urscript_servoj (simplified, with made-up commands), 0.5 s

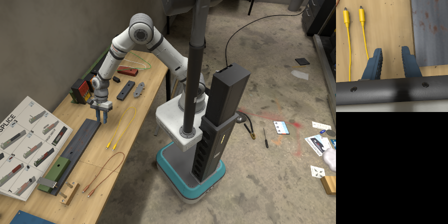R joints -56 32 112 47 35 -109, 278 485 96, -27 36 -89, 81 58 -1, 30. Torso joints 487. Base. Camera -493 578 985, 51 -37 -77, -60 -80 -2
servoj([-0.9706, 0.5621, 1.9628, 0.8208, 0.6185, -1.9052])
rq_move(184)
set_torso([0.487])
set_base([0.000, 0.000, 0.0000])

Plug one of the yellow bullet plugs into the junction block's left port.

servoj([-0.9685, 0.5640, 1.9606, 0.8205, 0.6203, -1.9062])
set_base([-0.082, 0.000, 0.0000])
